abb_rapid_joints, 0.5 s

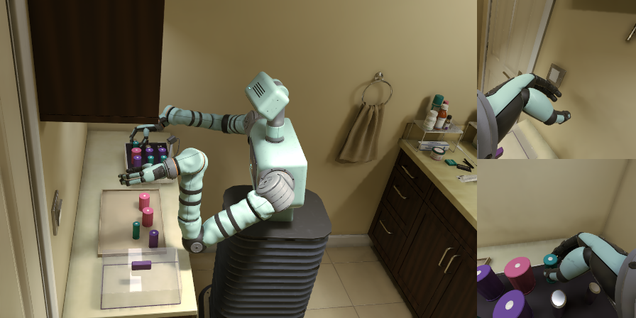R joints 20 59 -3 108 73 -59 81, 559 -325 951, 31 64 -70, 91 -42 2, 21, tips 12 20 105, 18 55 106, 3 54 106. L joints 56 14 10 132 32 -130 128, 541 266 1212, 89 -30 -33, -35 -93 -11, 31, tips 13 -17 104, 18 -61 105, 4 -61 105. Torso joints 227. Base. Camera 432 1388 2013, -16 -83 -53, -99 10 14
T_ROB_R: MoveAbsJ [20.3,59.5,-3.2,107.9,72.6,-58.8,81.3], vmax, fine, tool0;
T_ROB_R: g_MoveTo 21.5;
T_ROB_R: Set_thumb [12.2,20.1,104.7];
T_ROB_R: Set_index [18.1,54.8,106.0];
T_ROB_R: Set_middle [2.9,53.6,106.1];
T_ROB_L: MoveAbsJ [55.6,14.0,9.9,132.1,31.7,-130.1,127.7], vmax, fine, tool0;
T_ROB_L: g_MoveTo 31.3;
T_ROB_L: Set_thumb [12.8,-17.3,104.4];
T_ROB_L: Set_index [17.8,-61.2,105.3];
T_ROB_L: Set_middle [3.5,-61.2,105.1];
Set_torso [227.3];
Set_base [0.0,0.0,0.0];

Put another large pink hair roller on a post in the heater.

T_ROB_R: MoveAbsJ [25.2,60.6,-4.5,114.8,72.2,-67.4,93.1], vmax, fine, tool0;
T_ROB_R: g_MoveTo 46.5;
T_ROB_R: Set_thumb [12.2,6.8,104.7];
T_ROB_R: Set_index [18.1,70.3,105.0];
T_ROB_R: Set_middle [2.9,70.2,105.1];
T_ROB_L: MoveAbsJ [55.5,14.0,9.9,132.1,31.7,-130.0,127.7], vmax, fine, tool0;
T_ROB_L: g_MoveTo 31.2;
T_ROB_L: Set_thumb [13.0,-17.1,104.4];
T_ROB_L: Set_index [17.7,-61.3,105.2];
T_ROB_L: Set_middle [3.5,-61.4,105.1];
